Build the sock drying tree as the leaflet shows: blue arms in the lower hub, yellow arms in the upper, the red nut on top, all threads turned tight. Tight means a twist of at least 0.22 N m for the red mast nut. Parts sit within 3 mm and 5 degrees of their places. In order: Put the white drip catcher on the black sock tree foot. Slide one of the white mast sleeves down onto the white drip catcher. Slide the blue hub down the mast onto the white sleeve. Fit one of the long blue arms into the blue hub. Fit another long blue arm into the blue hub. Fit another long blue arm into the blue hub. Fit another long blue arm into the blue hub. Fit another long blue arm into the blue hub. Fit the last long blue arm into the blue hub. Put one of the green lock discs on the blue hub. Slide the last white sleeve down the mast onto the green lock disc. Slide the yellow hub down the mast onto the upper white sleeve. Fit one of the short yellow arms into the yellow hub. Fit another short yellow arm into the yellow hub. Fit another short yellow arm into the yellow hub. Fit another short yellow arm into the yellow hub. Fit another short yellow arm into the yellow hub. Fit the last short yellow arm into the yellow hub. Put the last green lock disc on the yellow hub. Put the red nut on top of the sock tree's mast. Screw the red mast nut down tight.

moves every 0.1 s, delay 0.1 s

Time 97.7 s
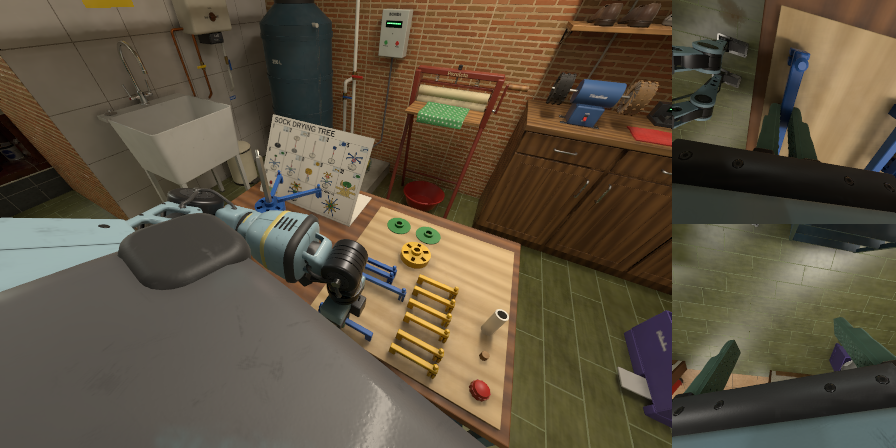C544 R631563231500600500514500599110e627542162 L504644318500600500550500587011e430581340 E539544

L488458509e487475506
L477463517
L467472524
L461480529
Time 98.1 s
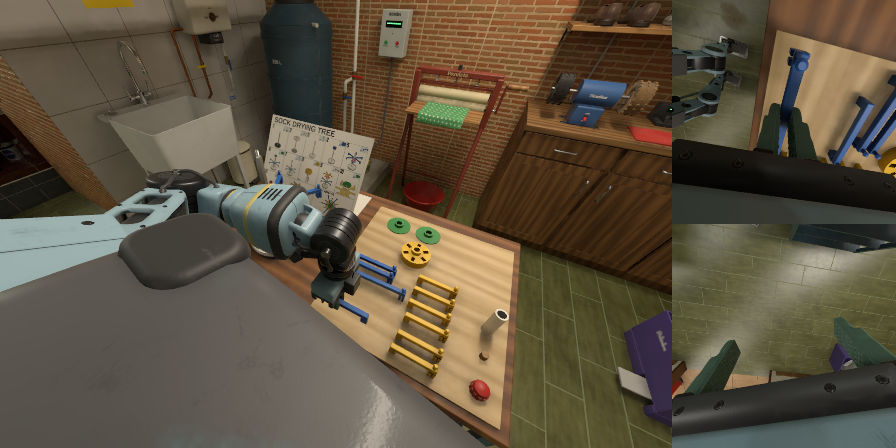C544 R631563231500600500514500599110e627542162 L498629322500600500550500587011e424573342 E539544

L460484530
L459485530
L460485531
L460485532
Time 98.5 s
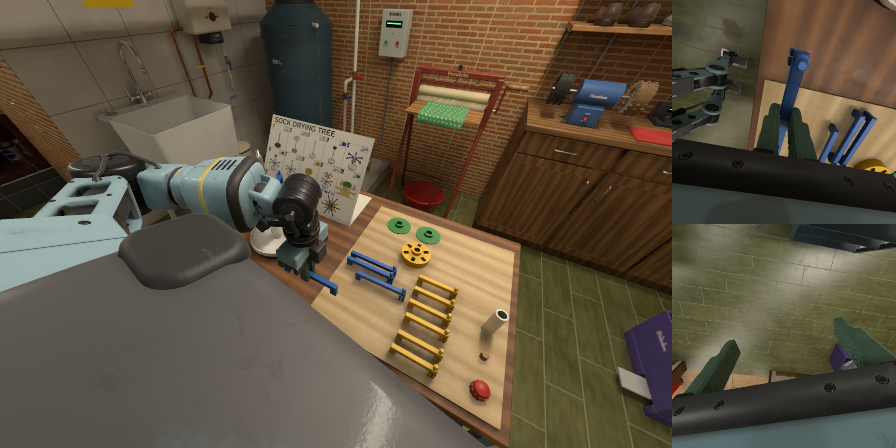C544 R631563231500600500514500599110e627542162 L481622334500600500550500587011e404562335 E539544

L460485531
L459485531
L460486531
L461486532501500500500
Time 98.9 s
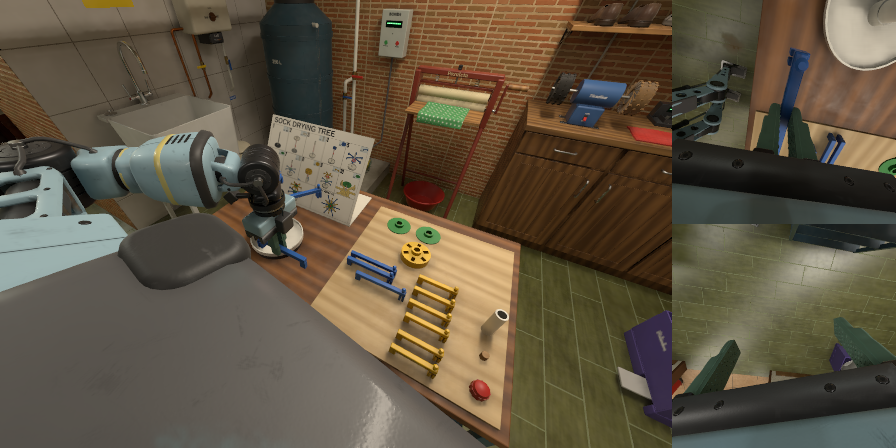C544 R631563231500600500514500599110e627542162 L463615348500600500550501587011e390552325 E539544

L461486533
L461486533
L461486533
L462486535
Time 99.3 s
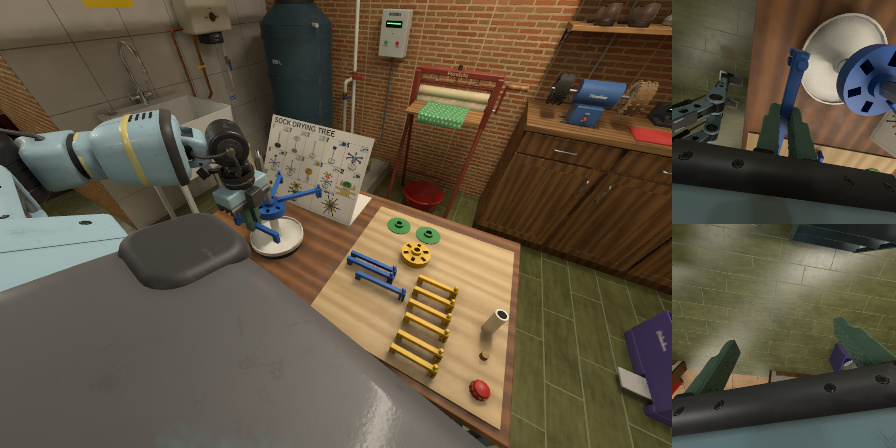C544 R631563231500600500514500599110e627542162 L446609361500600500550500587011e383546317 E539544

L463487536e497502497
L466489538
L470490541
L482495546
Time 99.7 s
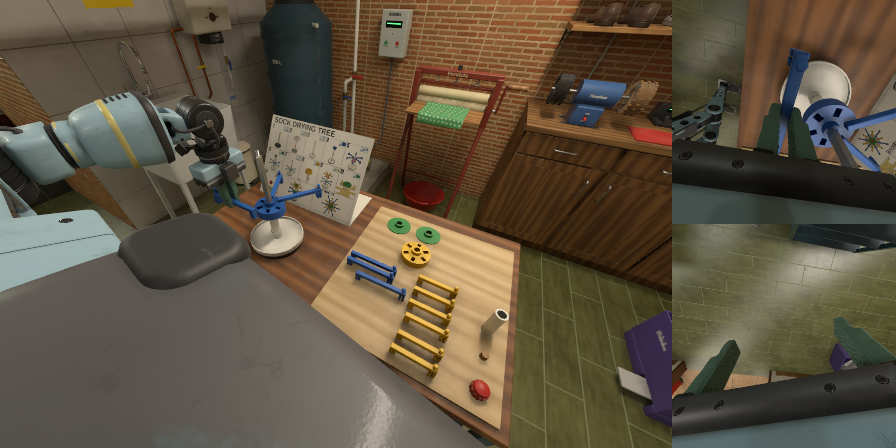C544 R631563231500600500514500599110e627542162 L430603377500600500550500587011e383546316 E539544

L495499549
L508505544
L515510536
L513515521
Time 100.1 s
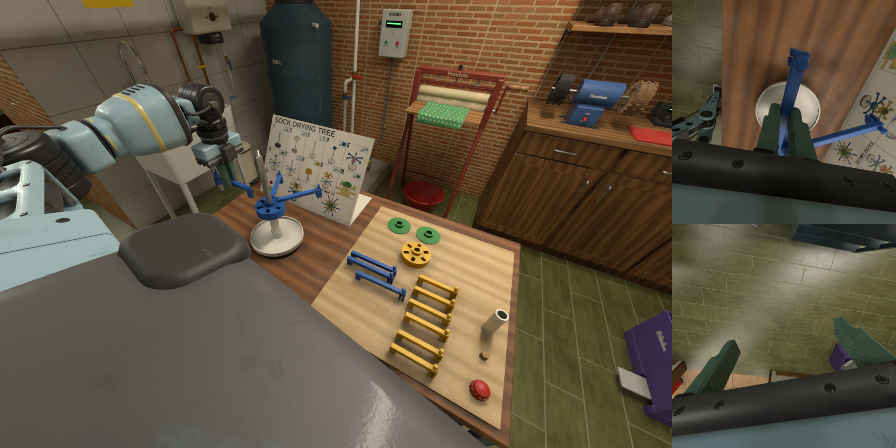C544 R631563231500600500514500599110e627542162 L426603396500600499550501587011e392551327 E539544

L506517508
L501512501
hold
hold
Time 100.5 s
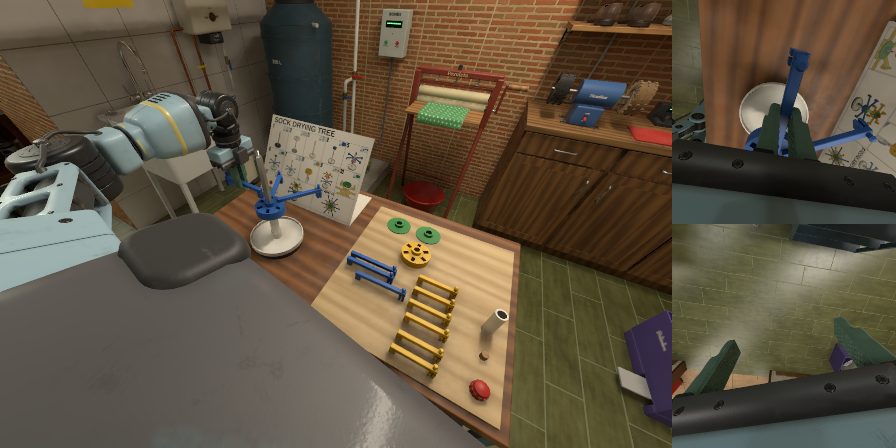C544 R631563231500600500514500599110e627542162 L429609401499600500550500587011e398554331 E539544

hold
hold
hold
L501502499
L501504498500500499500
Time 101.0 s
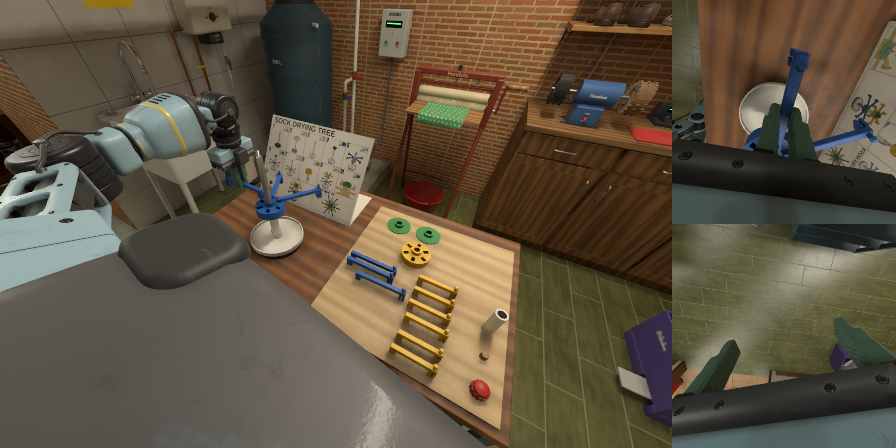C544 R631563231500600500514500599110e627542162 L429609401499600500550500587011e397554331 E539544

L501506498
L500506499
L500506500
L500505500
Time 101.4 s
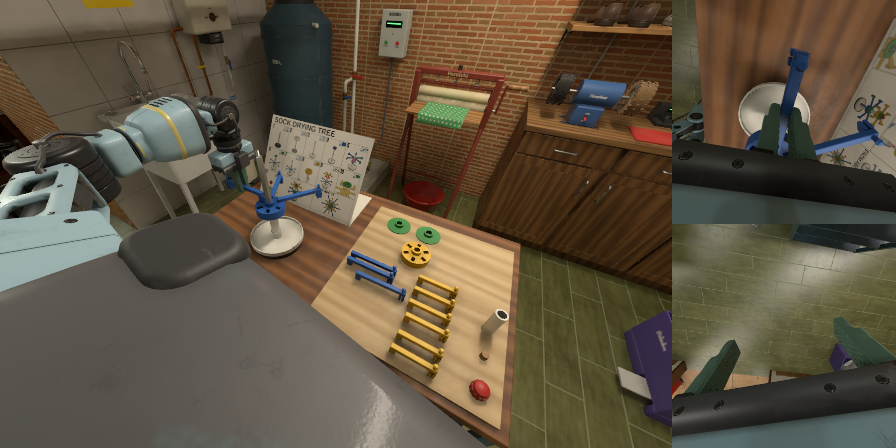C544 R631563231500600500514500599110e627542162 L429611401500600500550500587011e397555331 E539544

L500505500
L500506500
L500506500
L500506500
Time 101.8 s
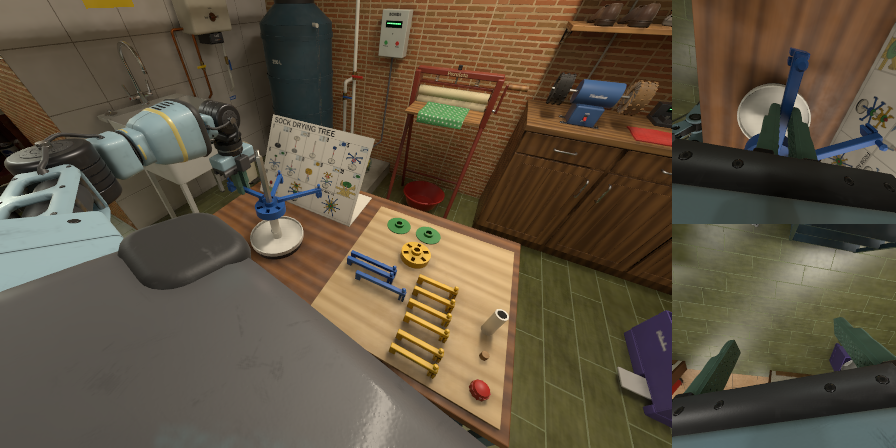C544 R631563231500600500514500599110e627542162 L429614401500600500550500587011e397555331 E539544

L500505500
L500505500
L500505500
L500505500
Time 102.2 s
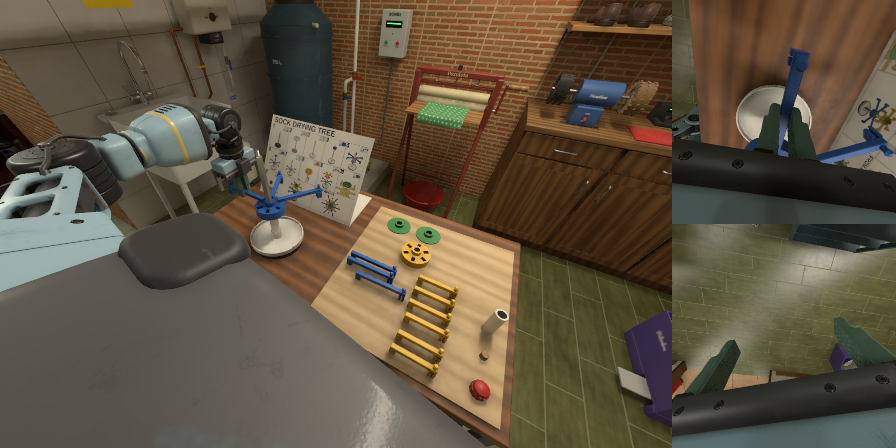C544 R631563231500600500514500599110e627542162 L429616401500600500550500587011e397556331 E539544

hold
hold
hold
L500501500500500501517
hold
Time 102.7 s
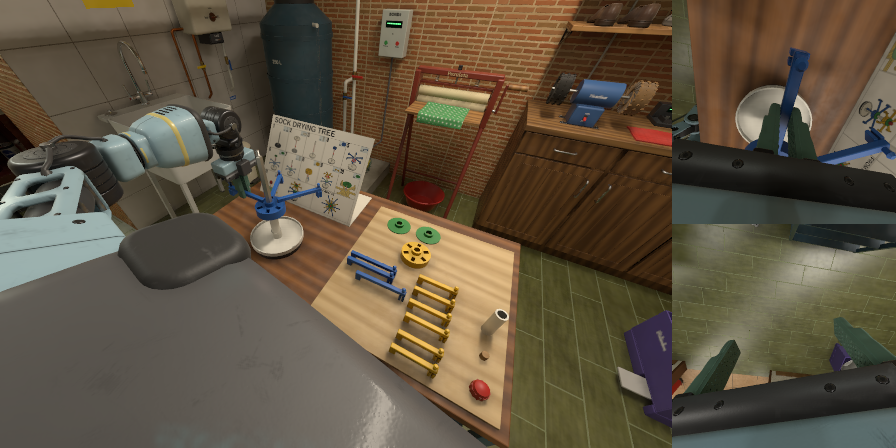C544 R631563231500600500514500599110e627542162 L429617401501600499550500587013e397556331 E539544

hold
L500500500501500500500
L500493500
L500480500
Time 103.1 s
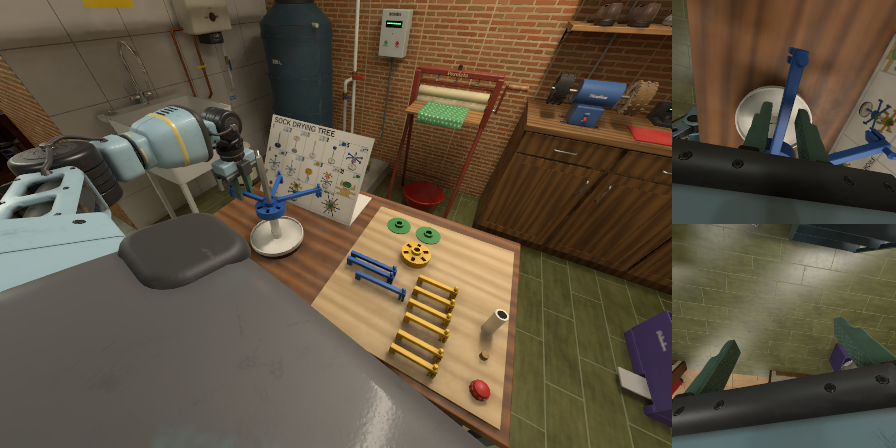C544 R631563231500600500514500599110e627542162 L429617401500600500550500587028e397556331 E539544

L500466500500506500500
L500455500500516500500
L502449500500524500500
L506448500500528500500
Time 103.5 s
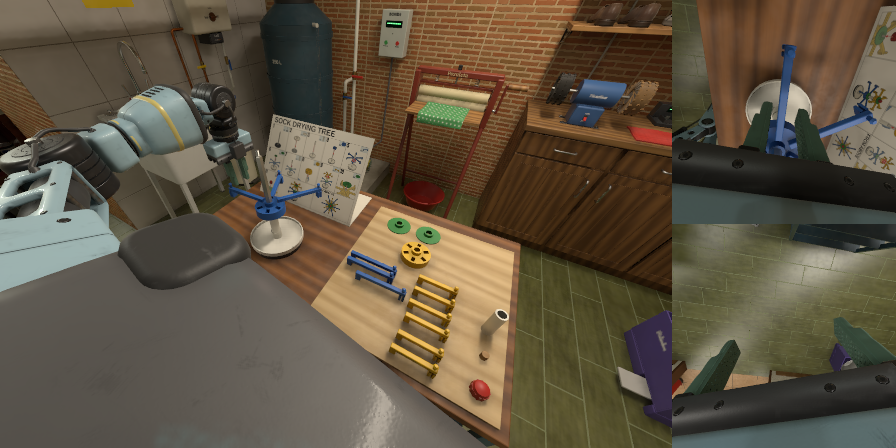C544 R631563231500600500514500599110e627542162 L429601401500600500563499578028e397554331 E539544

L518460499500531501500
L535480498500533501500
L549496497500534500500
L554503494500535500500e522502513
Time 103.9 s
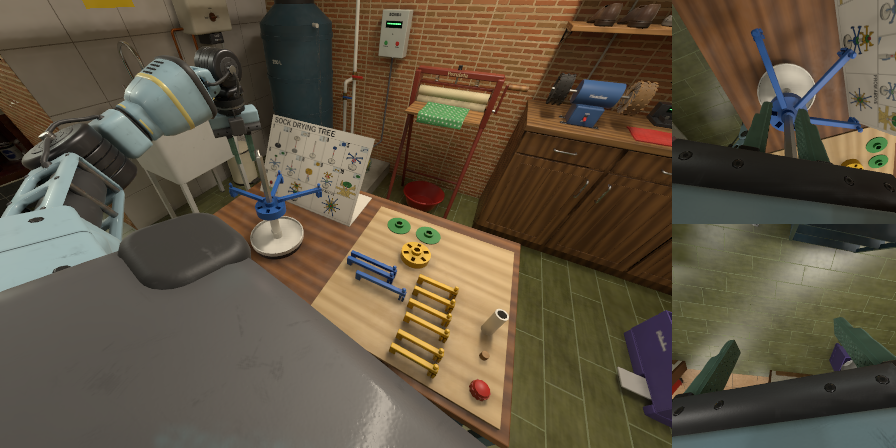C544 R631563231500600500514500599110e627542162 L443587400500600500594500535028e405553336 E539544

L553506490500535500500
L552508487501535500500
L552511484501535500493
L550513481500534500500
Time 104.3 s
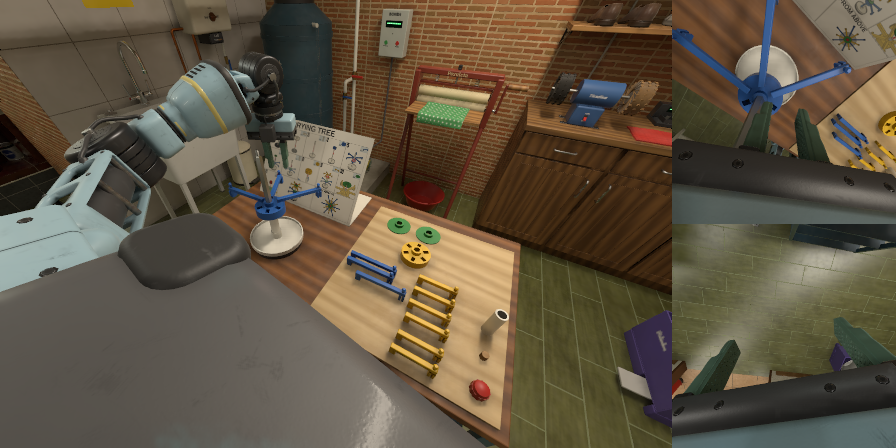C544 R631563231500600500514500599110e627542162 L463590396500600500599500489028e412553340 E539544

L548515477500533500500
L546517475500533500500
L544519473500533500500
L542520471500532500500
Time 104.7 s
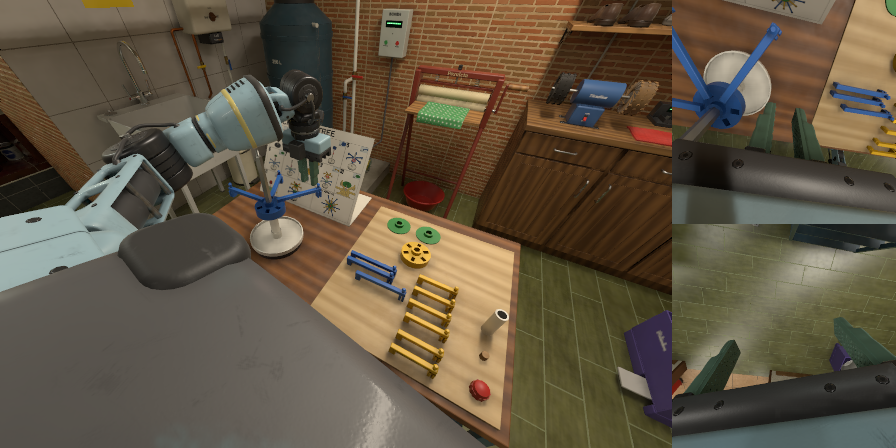C544 R631563231500600500514500599110e627542162 L486598385499600500578501437021e422558344 E539544

L540521468500531500500
L538522467500530499500
L535524466499529500500
L534524465499528500500
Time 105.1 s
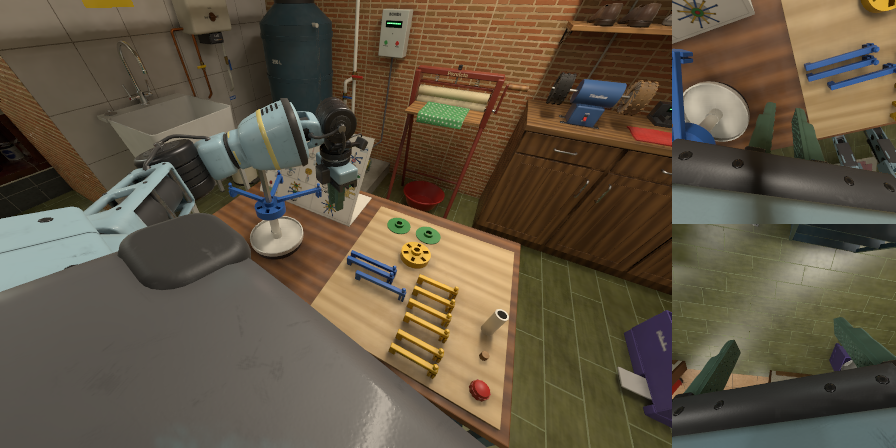C544 R631563231500600500514500599110e627542162 L500606373500600500547500412021e429562346 E539544

L532524464500527500500e520510502
L531525463500526500500e520510501
L530527463500528499500
L530529465500531499500
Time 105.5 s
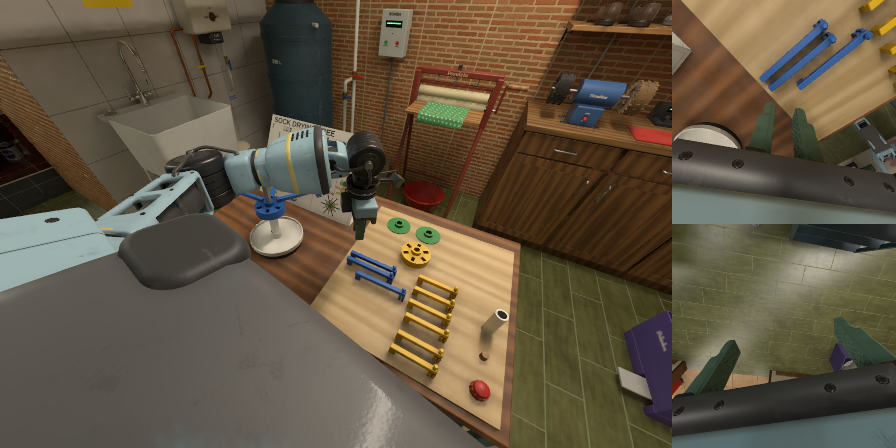C544 R631563231500600500514500599110e627542162 L515617357499600500507500400021e438567346 E539544

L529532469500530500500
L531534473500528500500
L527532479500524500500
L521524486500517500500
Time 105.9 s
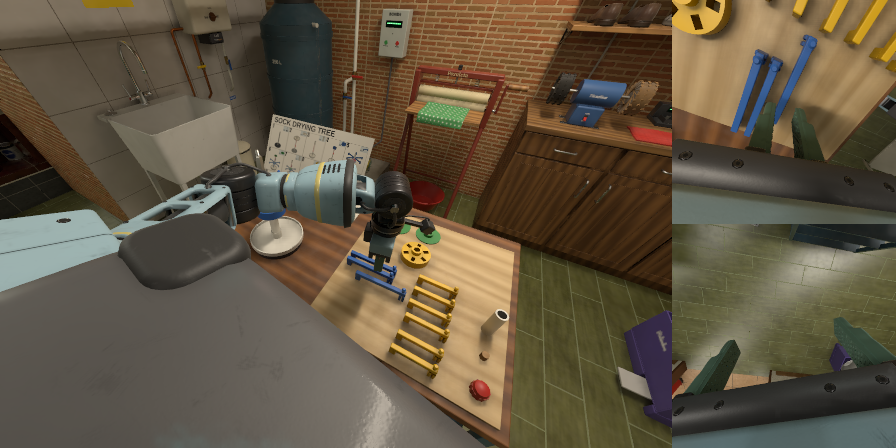C544 R631563231500600500514500599110e627542162 L528631345499600500464500407021e450574345 E539544

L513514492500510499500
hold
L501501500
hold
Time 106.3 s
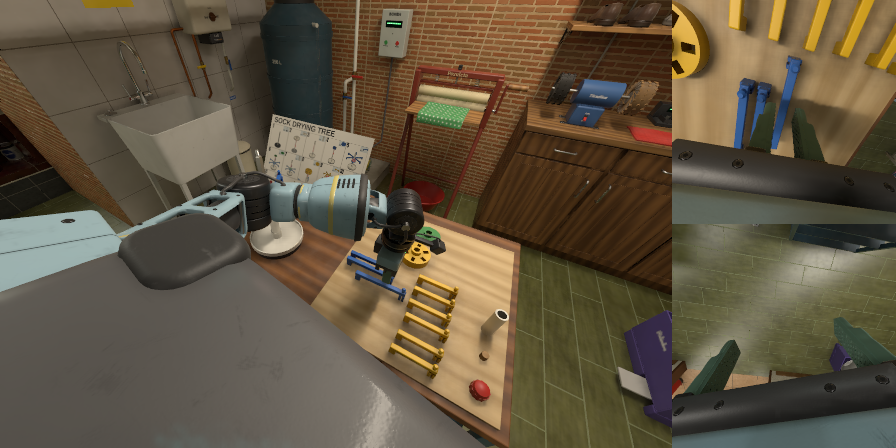C544 R631563231500600500514500599110e627542162 L533636342500600500452500412021e456577344 E539544

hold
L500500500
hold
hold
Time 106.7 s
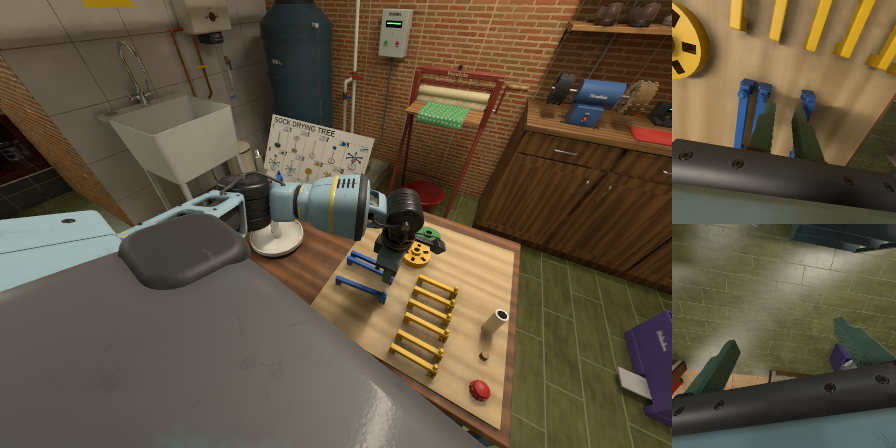C544 R631563231500600500514500599110e627542162 L533636342500600500452500412021e456577344 E539544

hold
L492495498500499500508
L482492496500497500500
L473494495500495500500
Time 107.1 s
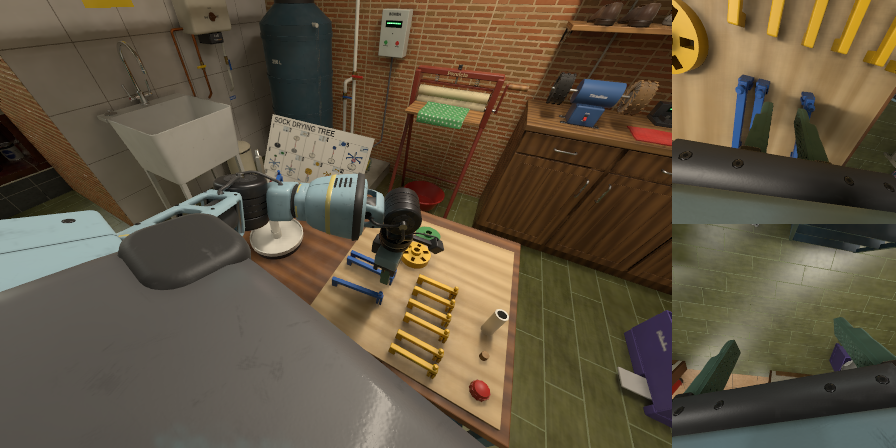C544 R631563231500600500514500599110e627542162 L530635341500600500453500412029e454577344 E539544

L468499494500494501500
L472504495500495501500
L481507496499497500500
L491505498
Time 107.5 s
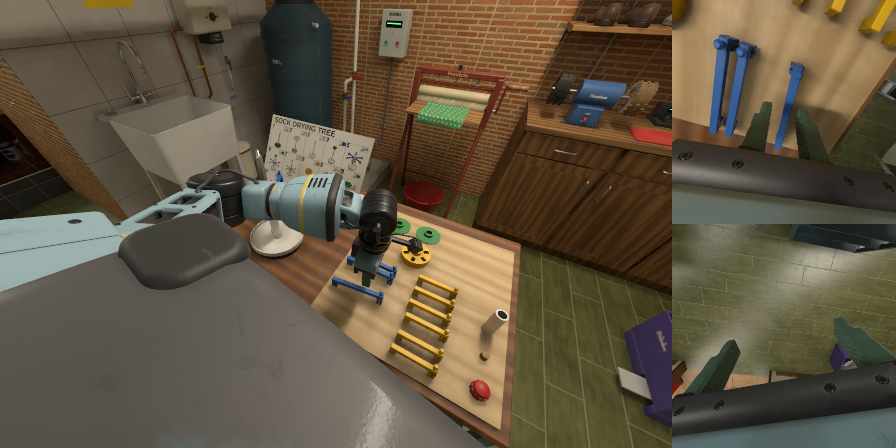C544 R631563231500600500514500599110e627542162 L518635339500600500461500408029e441576344 E539544

L498502499
hold
hold
L496512501
